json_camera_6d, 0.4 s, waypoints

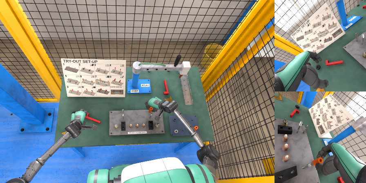R 94 120 1332, -9 44 89, -74 -63 23, 15, tips 14 31 124, 23 61 125, 6 62 125, -10 43 56, -22 42 50. L -323 182 1184, -8 43 90, 5 90 -43, 68, tips 15 -6 124, 24 -88 125, 6 -89 125, -10 -40 66, -22 -39 60. Base. Camera 1336, 8 -44 -89
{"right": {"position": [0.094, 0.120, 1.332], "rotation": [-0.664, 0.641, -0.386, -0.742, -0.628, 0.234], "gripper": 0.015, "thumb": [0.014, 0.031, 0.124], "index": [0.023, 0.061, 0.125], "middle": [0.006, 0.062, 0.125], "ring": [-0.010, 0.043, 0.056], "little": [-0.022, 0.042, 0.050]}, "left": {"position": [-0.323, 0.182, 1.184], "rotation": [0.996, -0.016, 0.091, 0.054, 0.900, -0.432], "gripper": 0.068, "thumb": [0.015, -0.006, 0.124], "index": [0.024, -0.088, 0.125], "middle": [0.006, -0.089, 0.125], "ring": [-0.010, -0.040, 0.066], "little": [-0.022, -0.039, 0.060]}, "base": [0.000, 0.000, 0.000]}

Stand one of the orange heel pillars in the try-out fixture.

{"right": {"position": [0.092, 0.134, 1.360], "rotation": [-0.664, 0.642, -0.385, -0.742, -0.628, 0.233], "gripper": 0.000, "thumb": [0.015, 0.038, 0.122], "index": [0.023, 0.058, 0.124], "middle": [0.006, 0.058, 0.123], "ring": [-0.010, 0.043, 0.056], "little": [-0.021, 0.042, 0.050]}, "left": {"position": [-0.323, 0.182, 1.184], "rotation": [0.996, -0.016, 0.091, 0.054, 0.901, -0.431], "gripper": 0.068, "thumb": [0.015, -0.005, 0.124], "index": [0.024, -0.089, 0.125], "middle": [0.006, -0.088, 0.125], "ring": [-0.010, -0.040, 0.066], "little": [-0.022, -0.039, 0.060]}, "base": [0.000, 0.000, 0.000]}
